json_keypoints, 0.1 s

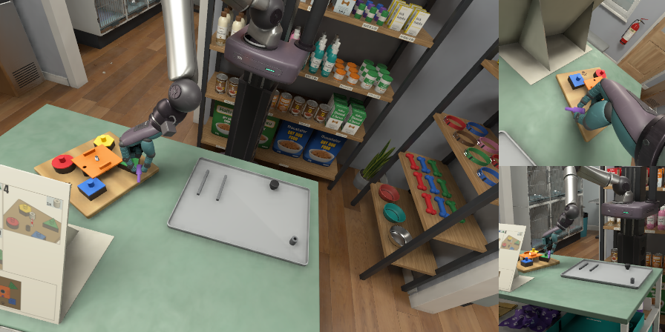R 652 -86 90, 19 10 -98, 48 -88 0, 3, tips 16 33 124, 16 58 126, 7 45 66, -10 41 59, -21 40 53. Base. Camera 997 253 633, -69 -11 -72, -36 91 21
{"arm": {"points": [628.9, -98.6, 207.2, 646.3, -76.1, 90.0, 657.2, -96.4, 90.0], "thumb": [15.7, 33.1, 124.2], "index": [15.7, 57.8, 126.0], "middle": [6.6, 44.5, 66.2], "ring": [-9.7, 41.5, 58.7], "little": [-21.3, 40.5, 53.4]}, "base": [0.0, 0.0, 0.000]}

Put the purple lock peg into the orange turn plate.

{"arm": {"points": [656.3, -111.2, 219.8, 654.0, -99.9, 99.9, 665.4, -116.3, 99.8], "thumb": [16.5, 39.8, 122.3], "index": [17.3, 50.6, 123.8], "middle": [6.6, 44.5, 66.3], "ring": [-9.8, 41.5, 58.6], "little": [-20.9, 40.5, 53.5]}, "base": [0.0, 0.1, 0.000]}
